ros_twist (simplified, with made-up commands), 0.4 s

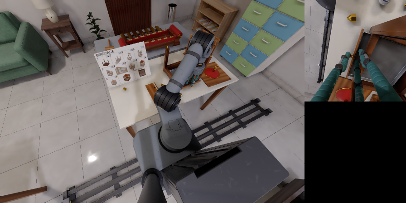R 421 -411 70, -2 0 -100, 48 88 -1, 36. Base. Camera 1 142 802, 45 -20 -87, -41 -91 0

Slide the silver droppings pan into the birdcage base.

twist: {linear: {x: -0.086, y: -0.048, z: -0.049}, angular: {x: 0.00, y: 0.00, z: 0.00}}
gripper: {position: 0.036}
cmd_vel: {linear: {x: 0.000, y: 0.000}, angular: {z: 0.000}}
